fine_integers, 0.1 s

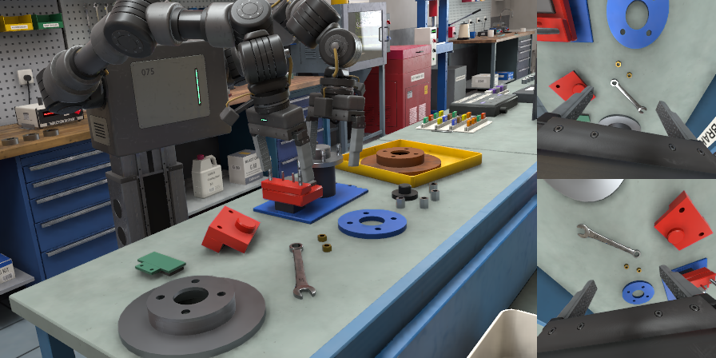R 663 -64 191, -1 18 -98, -100 -1 1, 110. L 663 55 192, 0 -17 -98, 100 1 0, 110. Base. Camera 1407 -667 459, -77 58 -29, 62 78 -7
66332,-6386,19105,-21412,21220,1986,10956,66297,5547,19203,21206,21394,-1868,10959,0,0,0

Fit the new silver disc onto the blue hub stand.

66356,-6292,19082,-21419,21233,1974,10956,66416,5725,19215,21192,21392,-1885,10959,-126,1,-176
